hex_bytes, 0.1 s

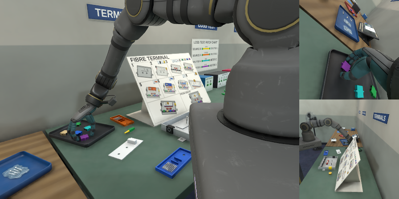R -246 277 547, 0 100 0, -86 0 -51, 37, tips 12 14 104, 20 64 105, 5 64 105. Base. Camera 292, -1 27 96, 100 5 0

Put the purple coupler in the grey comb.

8008007F48008008009908068218008007E68008007DE7FF800800800
